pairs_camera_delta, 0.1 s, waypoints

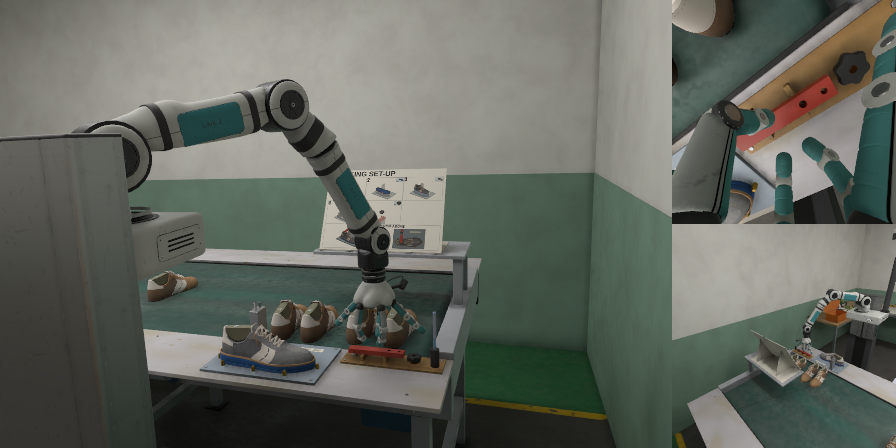R 101 286 1299, 5 98 18, -33 18 -93, 40, tips 0 -28 147, 112 -36 130, 16 23 147, -16 22 147, -112 -37 130. Base. Camera 578, -5 -98 -17

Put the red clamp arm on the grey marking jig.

position x=+1 y=+24 z=+9 rotation rx=-0.3 ry=-1.2 rz=-0.2 grip=+1 thumb thumb_x=+0 thumb_y=+0 thumb_z=+0 index index_x=+2 index_y=-1 index_z=-2 middle middle_x=+1 middle_y=+0 middle_z=+0 ring ring_x=+0 ring_y=+0 ring_z=+0 little little_x=+0 little_y=+0 little_z=+0 | base forward=+0 left=+0 turn_left=+0.0
